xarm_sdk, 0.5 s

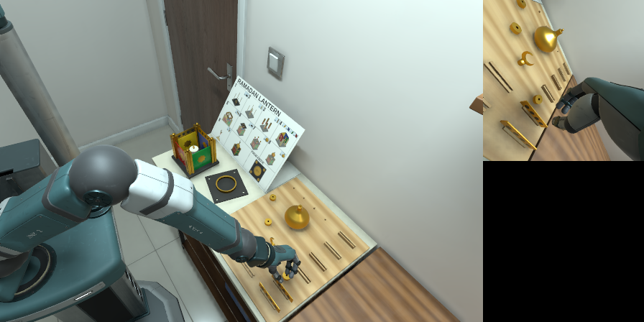R 279 592 104, 39 5 -92, -15 99 0, 16, tips 15 31 124, 23 62 125, 6 62 125. Base. Camera 515 314 943, -60 31 -73, 43 90 3
arm.set_servo_cartesian([279.1, 591.9, 104.0, -179.7, 23.5, -171.6])
arm.set_gripper_position(141)
arm.move_thumb(15.0, 31.3, 124.4)
arm.move_index(23.5, 62.5, 125.1)
arm.move_middle(6.3, 62.1, 124.8)
base.move(0.0, 0.0, 0.0)

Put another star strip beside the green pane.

arm.set_servo_cartesian([291.8, 592.9, 66.7, -180.2, 23.7, -172.8])
arm.set_gripper_position(142)
arm.move_thumb(14.9, 31.3, 124.4)
arm.move_index(23.5, 62.4, 125.1)
arm.move_middle(6.3, 62.0, 124.8)
